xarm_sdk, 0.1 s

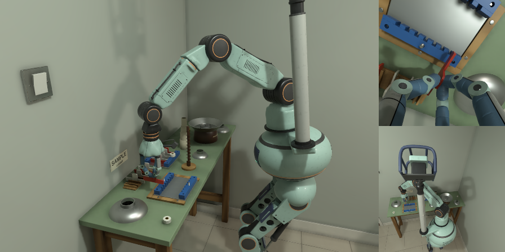R 466 336 87, 1 0 -100, 15 99 0, 1, tips 0 -11 147, 6 5 146, -6 4 146. Base. Camera 126 1280 634, 19 -92 -33, -98 -19 -2
arm.set_servo_cartesian([466.3, 336.3, 86.8, 180.0, 0.7, 171.4])
arm.set_gripper_position(8)
arm.move_thumb(0.0, -10.8, 146.5)
arm.move_index(6.3, 4.7, 145.9)
arm.move_middle(-5.9, 4.5, 146.0)
base.move(0.0, 0.0, 0.0)

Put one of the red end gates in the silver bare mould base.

arm.set_servo_cartesian([417.4, 344.4, 85.8, 180.2, 0.0, 171.9])
arm.set_gripper_position(0)
arm.move_thumb(0.0, -0.8, 142.0)
arm.move_index(-2.4, -2.1, 140.2)
arm.move_middle(3.1, -1.7, 140.1)
base.move(-0.2, -0.1, 0.0)
